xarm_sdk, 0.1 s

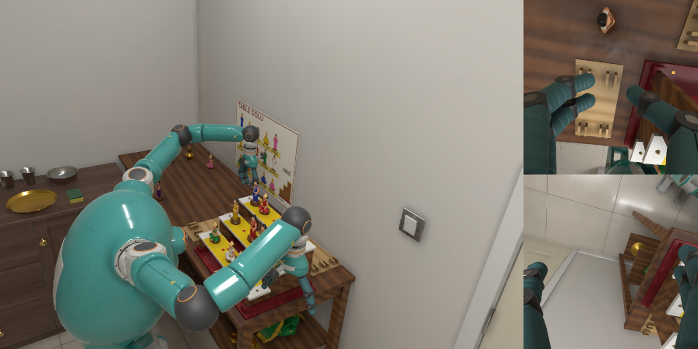R 402 -418 1139, 1 0 -100, -53 85 -1, 126, tips 0 -75 145, 12 75 146, -12 74 146. L 521 362 1052, 0 0 -100, 32 -95 0, 31, tips 0 25 145, 12 -24 147, -12 -23 146. Base. Camera 44 -1161 1907, 30 84 -45, 95 -31 5
right.set_servo_cartesian([402.0, -417.5, 1139.0, -179.6, 0.6, -148.2])
right.set_gripper_position(850)
right.move_thumb(0.0, -75.2, 145.3)
right.move_index(11.5, 74.6, 146.4)
right.move_middle(-11.5, 74.3, 146.5)
left.set_servo_cartesian([520.6, 361.5, 1051.7, 179.9, -0.2, 18.5])
left.set_gripper_position(210)
left.move_thumb(0.0, 24.6, 145.1)
left.move_index(11.5, -23.7, 146.6)
left.move_middle(-11.5, -23.4, 146.3)
base.move(0.0, 0.0, 0.0)

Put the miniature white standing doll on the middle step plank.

right.set_servo_cartesian([401.9, -417.6, 1139.2, -179.6, 0.6, -148.2])
right.move_thumb(0.0, -75.9, 144.8)
right.move_index(11.5, 74.5, 146.5)
right.move_middle(-11.5, 74.2, 146.5)
left.set_servo_cartesian([554.6, 379.8, 1020.2, 180.0, -0.5, 15.3])
left.set_gripper_position(211)
left.move_thumb(0.0, 25.3, 145.1)
left.move_index(11.5, -23.3, 146.6)
left.move_middle(-11.5, -23.5, 146.2)
